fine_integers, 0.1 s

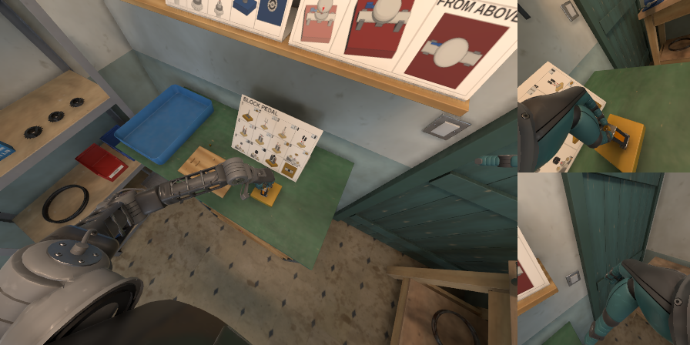R 539 -258 612, 49 29 -82, 50 -87 0, 96, tips 15 -12 123, 21 106 124, 4 106 125, -13 107 122. L 464 149 143, 0 0 -100, -79 62 0, 4, tips 15 -32 124, 16 -60 125, 6 -43 74, -10 -40 66. Base. Head 31 64. Camera 213 31 845, 38 22 -90, 51 -86 0
53917,-25797,61227,-27590,-7392,-8640,9600,1495,-1203,12306,2112,10566,12423,395,10634,12532,-1255,10670,12162,46447,14939,14266,13731,-28224,43,431,1510,-3240,12412,1565,-6008,12547,604,-4333,7423,-976,-4036,6589,0,0,0,5328,11153

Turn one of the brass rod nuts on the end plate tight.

53915,-25796,61226,-27589,-7392,-8639,9600,1492,-1200,12307,2113,10562,12425,393,10631,12533,-1256,10666,12164,46373,14894,14166,9171,-30104,24,313,1509,-3312,12388,1565,-5908,12547,569,-4350,7357,-976,-4048,6579,4,4,0,5330,11152
